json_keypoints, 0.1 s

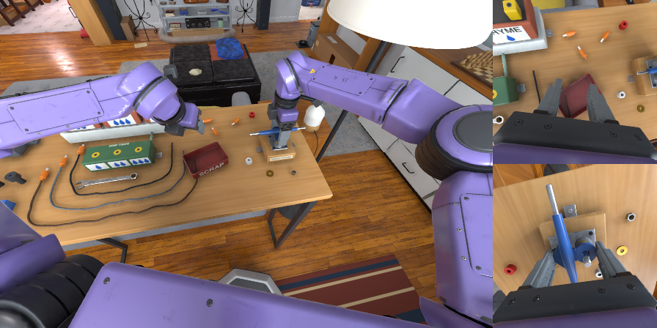R 592 1 72, 0 0 -100, -94 -34 0, 70. L 499 253 144, 50 0 -86, 0 -100 0, 45. Base. Head 10 54. Camera 142 43 514, 57 8 -82, 17 -99 2
{"right": {"points": [592.2, 0.7, 191.8, 634.1, 16.2, 71.7, 549.8, -14.7, 71.9]}, "left": {"points": [438.7, 252.8, 247.3, 499.1, 220.5, 143.5, 498.9, 285.6, 143.6]}, "base": [0.0, 0.0, 0.000], "head": [0.167, 0.942]}

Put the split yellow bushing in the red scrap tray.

{"right": {"points": [592.6, 1.2, 192.8, 629.3, 14.1, 72.5, 554.4, -12.9, 73.1]}, "left": {"points": [438.6, 252.9, 247.3, 498.9, 220.5, 143.5, 498.7, 285.6, 143.5]}}
